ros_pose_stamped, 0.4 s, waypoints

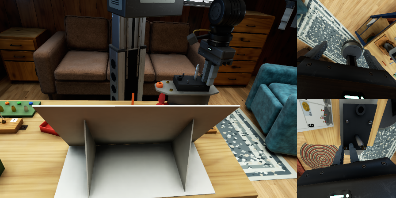R 576 -128 211, 0 0 -100, -96 27 0, 17. L 608 281 369, 0 0 -100, 0 -100 0, 110. Base. Camera 899 -651 484, -64 55 -54, 60 79 8
right_pose: {position: {x: 0.5762, y: -0.1284, z: 0.2112}, orientation: {x: -0.603, y: 0.798, z: 0.001, w: 0.000}}
right_gripper: {position: 0.0173}
left_pose: {position: {x: 0.6080, y: 0.2805, z: 0.3685}, orientation: {x: 1.000, y: 0.000, z: 0.000, w: 0.000}}
left_gripper: {position: 0.1100}
base: {forward: 0.0000, left: 0.0000, turn_left: 0.000}

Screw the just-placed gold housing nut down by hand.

right_pose: {position: {x: 0.5767, y: -0.1280, z: 0.2115}, orientation: {x: -0.910, y: 0.414, z: 0.001, w: -0.001}}
left_pose: {position: {x: 0.6080, y: 0.2804, z: 0.3685}, orientation: {x: 1.000, y: 0.000, z: 0.000, w: 0.000}}
base: {forward: 0.0002, left: 0.0000, turn_left: 0.000}
